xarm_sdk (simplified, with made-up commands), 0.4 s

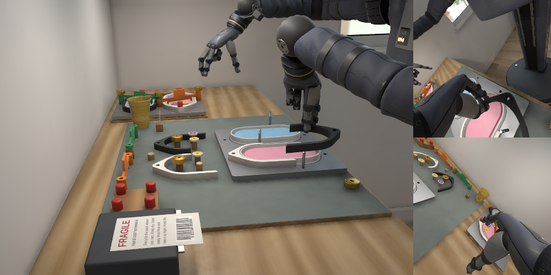R 519 -370 146, 0 0 -100, 97 26 0, 96, tips 15 -11 123, 24 104 125, 7 104 125, -10 40 66, -21 39 59. L 391 87 99, 0 1 -100, 47 88 1, 1, tips 15 -36 125, 24 -52 126, 6 -52 125, -10 -42 56, -22 -42 51. Base. Camera 682 869 360, -8 -94 -33, -99 10 -3
right.set_servo_cartesian([519.3, -370.3, 146.1, 179.8, -0.2, 105.1])
right.set_gripper_position(850)
right.move_thumb(15.0, -11.0, 123.4)
right.move_index(23.5, 104.0, 124.8)
right.move_middle(6.6, 104.3, 125.3)
right.move_ring(-10.0, 40.1, 66.0)
right.move_little(-21.5, 38.7, 59.3)
left.set_servo_cartesian([390.9, 86.9, 99.4, 179.6, 0.0, 152.0])
left.set_gripper_position(13)
left.move_thumb(15.3, -35.6, 125.0)
left.move_index(24.2, -52.3, 125.6)
left.move_middle(5.7, -51.7, 125.2)
left.move_ring(-10.1, -41.6, 56.3)
left.move_little(-21.8, -41.5, 51.2)
base.move(0.0, 0.0, 0.0)

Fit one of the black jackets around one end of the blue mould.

right.set_servo_cartesian([519.3, -370.3, 145.9, 179.8, -0.2, 105.1])
right.move_thumb(15.1, -11.0, 123.4)
right.move_index(23.5, 103.9, 124.8)
right.move_middle(6.6, 104.5, 125.3)
right.move_ring(-10.1, 40.4, 65.4)
right.move_little(-21.2, 38.6, 59.2)
left.set_servo_cartesian([367.6, -10.0, 99.7, 179.8, 0.1, 152.1])
left.set_gripper_position(0)
left.move_thumb(17.3, -58.6, 116.1)
left.move_index(21.0, -42.8, 121.1)
left.move_middle(5.2, -41.4, 119.9)
left.move_ring(-10.6, -42.5, 55.7)
left.move_little(-21.4, -41.6, 51.1)
base.move(-0.2, 0.0, 0.0)
